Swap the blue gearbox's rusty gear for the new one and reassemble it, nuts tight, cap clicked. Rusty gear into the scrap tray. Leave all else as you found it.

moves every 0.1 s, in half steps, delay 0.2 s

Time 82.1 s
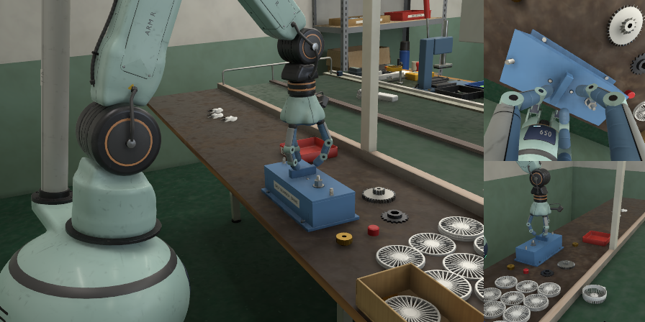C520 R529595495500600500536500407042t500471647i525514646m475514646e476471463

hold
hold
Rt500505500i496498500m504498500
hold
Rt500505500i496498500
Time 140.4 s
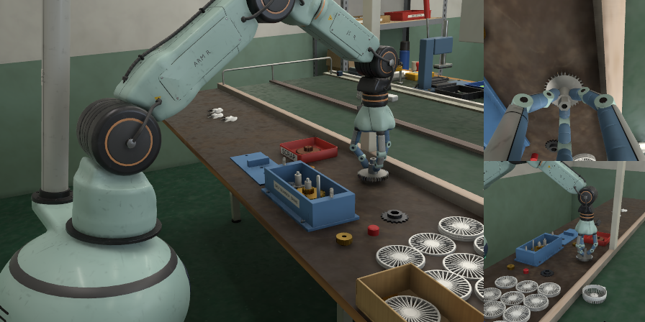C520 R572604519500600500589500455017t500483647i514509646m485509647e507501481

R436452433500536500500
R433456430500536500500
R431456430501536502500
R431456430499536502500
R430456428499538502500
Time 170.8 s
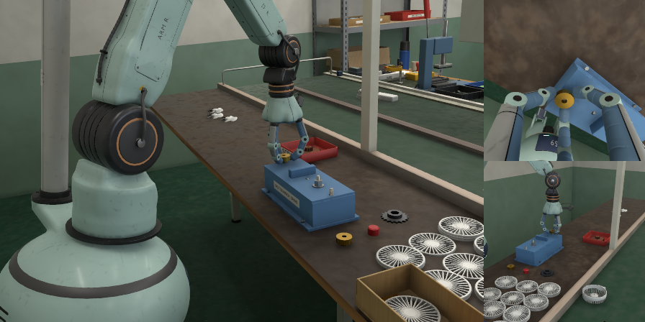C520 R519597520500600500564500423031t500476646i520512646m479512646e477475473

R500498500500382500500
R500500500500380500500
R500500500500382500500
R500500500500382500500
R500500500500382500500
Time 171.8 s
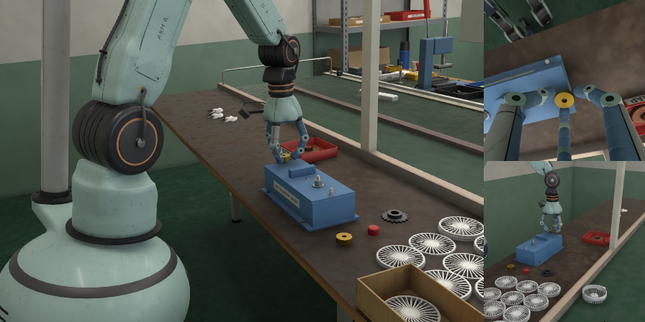C520 R519597520500600500513500599034t500475646i522513647m478513646e477474473

R500500500500382500500
R500500500500382500500
R500500500500382500500
R500500500500382500500
R500500500500380500500
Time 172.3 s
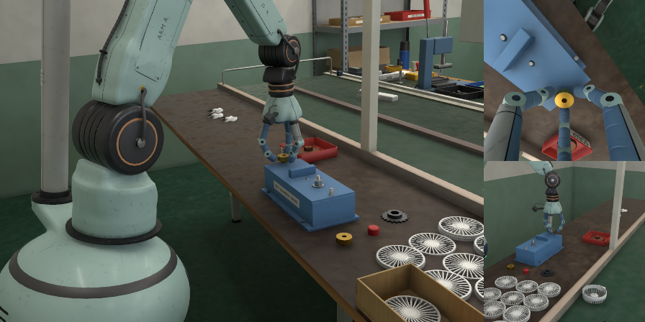C520 R519597520500600500424500565034t500475646i522513647m478513646e477474473

R500500500500382500500t500504501i495497500m503498501
R500500500500382500500
R500500500500390500500t500505500m504498500
R500500500500432500500t500506500m505497500
Rt500502499i499499499m505497499
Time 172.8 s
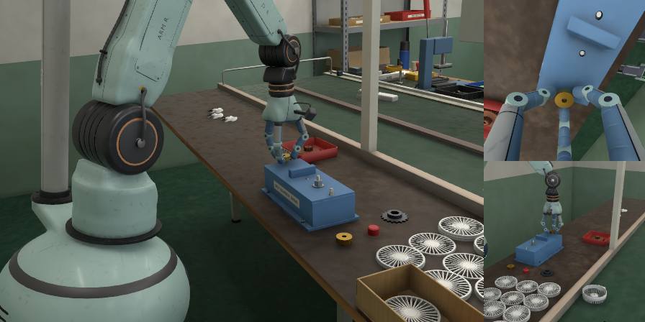C520 R519597520500600500408500461028t500478647i519511647m480511647e477474473

Rt500502499i497498499m502499499
R498500499t500507496i490494495m509495495
R498500499500508500500t500513494i485491492m514492492
R500500500500548500500
R500498500500594500500t500514494i484492492m515492492
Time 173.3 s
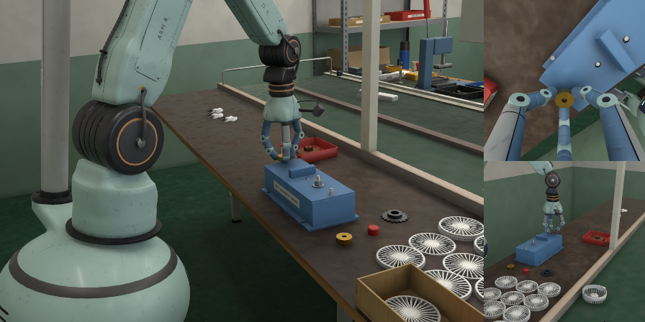C520 R519597520500600500417500444024t500479647i517510647m483510646e477474473

R500498500500614500500t500515494i482492491m516490492
R498498501500618500500t500516493i480491490m517489490
R498498501500618500500m517488490
R498498501500618500500
R500498500500620500500
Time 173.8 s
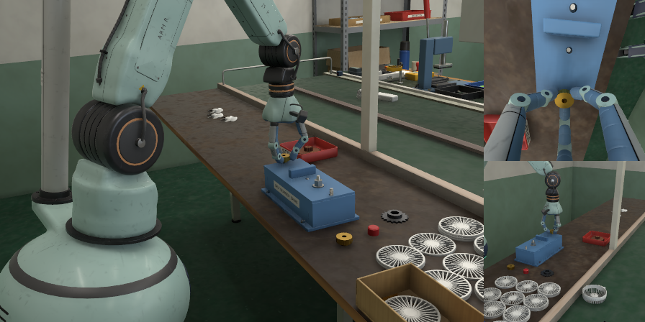C520 R519597520500600500408500540023t500480647i517509646m483510646e477474473

R500498500500618500500
R500498500500618500500
R500498500500616500500
R500498500500618500500
R500498500500618500500
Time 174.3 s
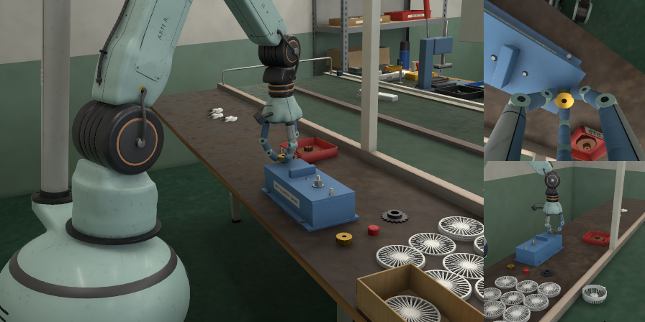C520 R519597520500600500495500600022t500481646i517509646m483510646e477474473

R500498500500618500500i480492489
R500498500500618500500
R500498500500618500500
R500498500500618500500
R500498500500620500500
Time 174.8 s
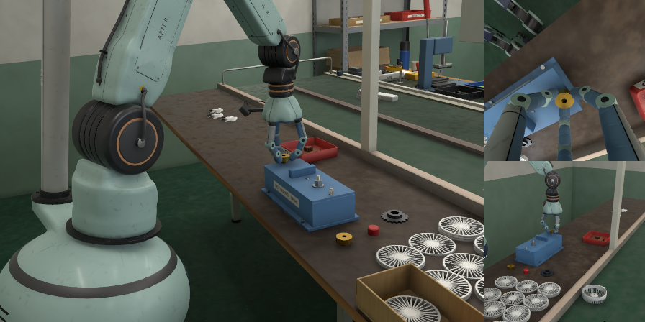C520 R519597520500600500581500559022t500481646i517509646m483510646e477475473

R499498498500616500500
R499498498500616500500m517487489
R499498498500618500500
R499498498500618500500
R499498498500618500500
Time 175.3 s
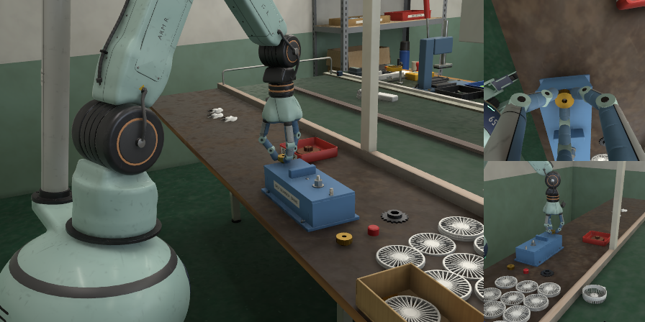C520 R519597521500600500588500453022t500481646i517509646m483510646e477475473

R499498498500616500500
R498498499500616500500t500512495i484494493m513490493
R498498499500618500500t500504498i495498498m505497498
R498498499500604500500t500499500i501500500m499501500
R498500501498520501500t500497500i503502500m497502500
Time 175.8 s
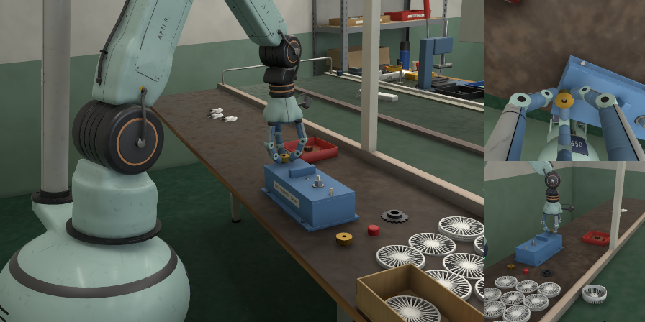C520 R519597520500600501487501401023t500480647i517509647m483510646e477474473

R500500500498430501500t500496500i503503500m495502500
R500500500500390500500
R499500498502384499500i502502500m498501500
R500500500500382500500
R500500500500382500500
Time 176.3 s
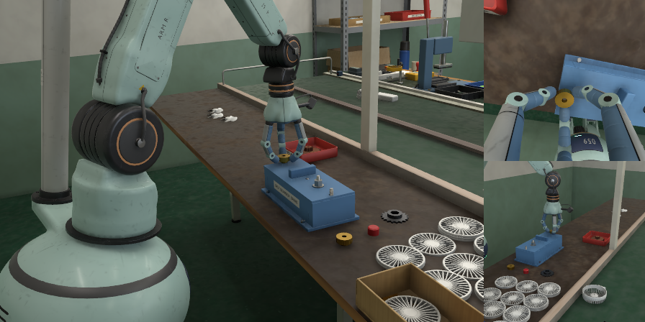C520 R519597520500600500525500403033t500475647i521512647m479512647e477474473

R500500500500382500500
R500500500500384500500m499500500
R500500500500382500500
R500500500500380500500
R500500500500384500500
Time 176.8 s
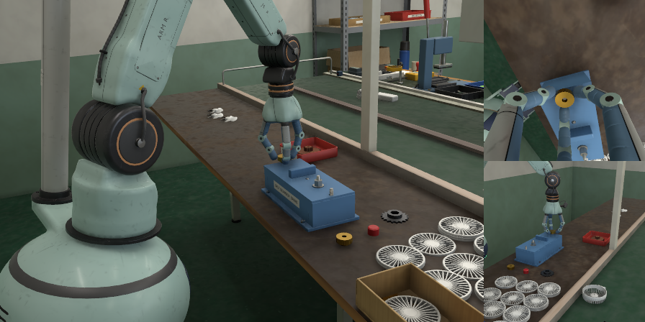C520 R519597520500600500599500490034t500475647i521513647m478513647e477474473

R500500500500382500500
R500500500500382500500
R500500500500382500500
R500500500500384500500
R500500500500382500500
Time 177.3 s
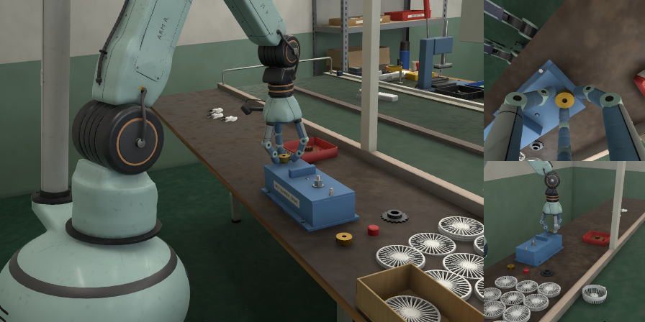C520 R519597520500600500554500584034t500475647i521513647m478513647e477474473

R500500500500382500500
R500500500500384500500
R500500500500384500500
R500500500499380498500
R500500500499380498500
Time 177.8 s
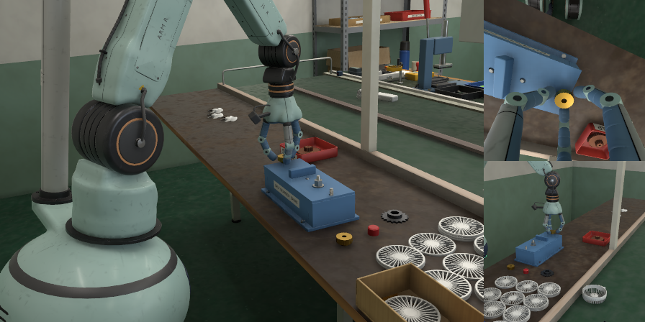C520 R519597520500600501459499591034t500475647i521513647m478513647e477474473

R500498500500382500500
R500498500500382500500
R500500500500382500500t500506500i495497500m504498500
R500500500500384500500
R500500500500390500500t500506500i495497500m504498500
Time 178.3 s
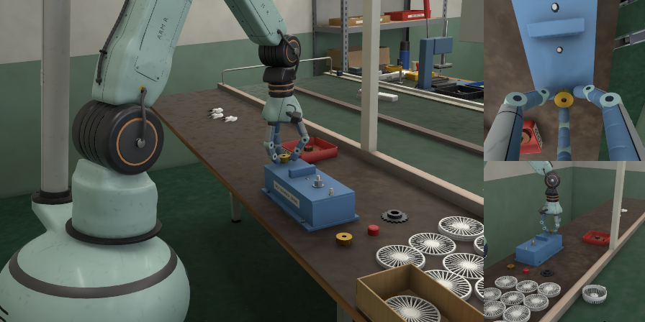C520 R519597520500600500400500503034t500475647i521513647m478513647e477474473

R500500500500430500500t500501499i499499499m504498500
Rm504498500
Rt500505498i495497498m503498499
R498500501500500500500t500511496i488493495m509495495
R500500500500508500500t500515495i484491493m513493493
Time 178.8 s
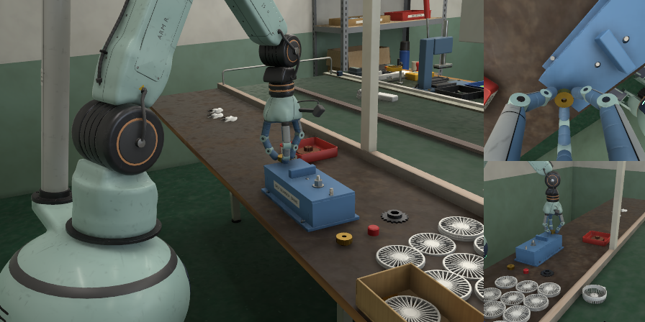C520 R519597520500600500418500443026t500478647i518511647m482510647e477474473

R498500501500550500500t500514494i484491492m513492493
R498500501500594500500t500515494i483490491m515491492
R498500501500614500500t500516492i480490489m516489490
R498500501500620500500t500517492i479490489m517488490
R498500501500618500500
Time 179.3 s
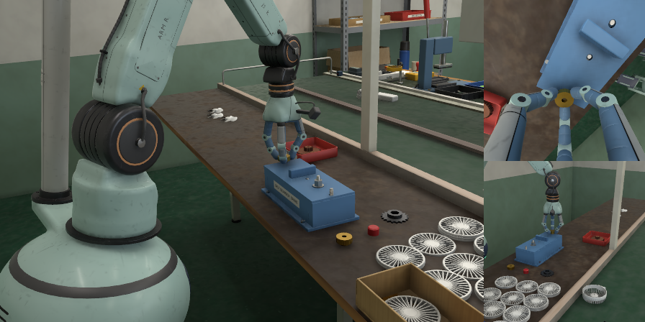C520 R519597520500600500400500497023t500481647i517509647m484510646e477474473

R498500501500620500500
R498500501500620500500
R500500500500618500500
R500500500500618500500
R500500500500618500500
